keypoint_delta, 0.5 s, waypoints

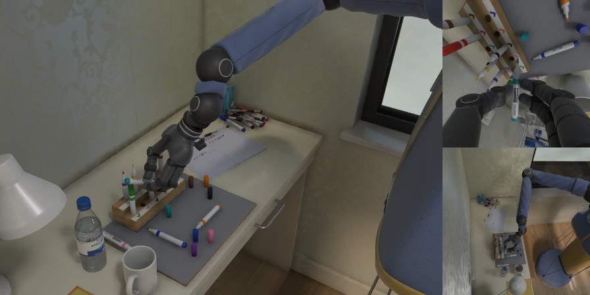R -162 743 954, -54 84 2, 40 28 -87, 9, tips 0 -17 176, 15 15 178, -15 15 178. Base. Camera 922, 2 56 83, 100 -3 0

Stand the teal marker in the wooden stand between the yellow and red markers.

R519493513481480515445457528t500505498i500497499m500496499 B500500500
